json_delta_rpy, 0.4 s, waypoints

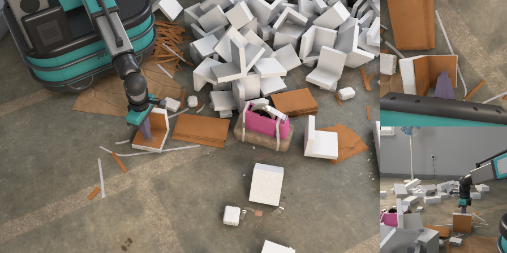R 1 -607 38, 0 0 -100, -80 -60 0, 0. Camera -259 -1558 1257, 27 57 -78, 87 -49 -6

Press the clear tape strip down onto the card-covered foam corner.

{"arm": {"position": {"x": -1.4, "y": 1.3, "z": 2.4}, "rotation": {"roll": 0.0, "pitch": 0.1, "yaw": 0.0}}}
